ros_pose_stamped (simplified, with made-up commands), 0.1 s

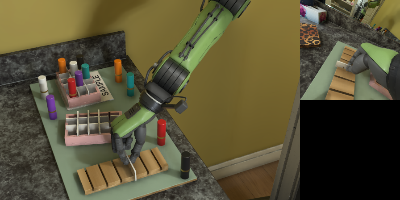R 412 -376 46, 16 10 -98, 76 -65 5, 0, tips 15 41 124, 16 55 126, 6 44 71, -10 40 63. Base. Camera 1030 86 814, -66 -43 -61, -55 84 0
pose: {position: {x: 0.4118, y: -0.3757, z: 0.0462}, orientation: {x: -0.903, y: -0.418, z: -0.094, w: 0.014}}
gripper: {position: 0.0000}
thumb: {thumb_x: 0.0154, thumb_y: 0.0412, thumb_z: 0.1243}
index: {index_x: 0.0163, index_y: 0.0552, index_z: 0.1256}
middle: {middle_x: 0.0062, middle_y: 0.0439, middle_z: 0.0713}
ring: {ring_x: -0.0099, ring_y: 0.0403, ring_z: 0.0631}
base: {forward: 0.0000, left: 0.0000, turn_left: 0.000}

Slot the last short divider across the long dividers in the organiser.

pose: {position: {x: 0.4118, y: -0.3759, z: 0.0490}, orientation: {x: -0.904, y: -0.418, z: -0.094, w: 0.012}}
thumb: {thumb_x: 0.0152, thumb_y: 0.0486, thumb_z: 0.1224}
index: {index_x: 0.0171, index_y: 0.0501, index_z: 0.1240}
middle: {middle_x: 0.0062, middle_y: 0.0439, middle_z: 0.0684}
ring: {ring_x: -0.0099, ring_y: 0.0403, ring_z: 0.0601}
